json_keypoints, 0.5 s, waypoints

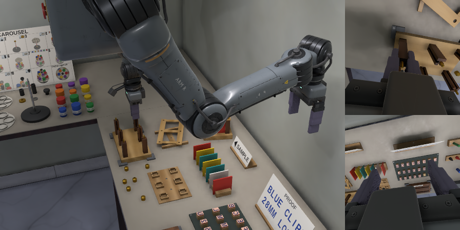R 546 -97 368, 0 0 -100, 0 -100 0, 94. L 173 509 95, 0 0 -100, 0 -100 0, 17. Base. Camera -82 -958 1035, 23 81 -54, 96 -29 -3
{"right": {"points": [546.4, -97.3, 488.3, 546.4, -40.3, 368.3, 546.4, -154.3, 368.3]}, "left": {"points": [173.0, 508.8, 214.9, 173.0, 490.1, 94.9, 172.9, 527.3, 94.9]}, "base": [0.0, 0.0, 0.000]}

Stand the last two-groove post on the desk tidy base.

{"right": {"points": [546.3, -97.2, 488.2, 546.3, -40.1, 368.2, 546.3, -154.1, 368.2]}, "left": {"points": [172.9, 508.7, 207.3, 173.0, 494.5, 87.3, 172.8, 522.7, 87.3]}, "base": [-0.1, 0.0, 0.000]}
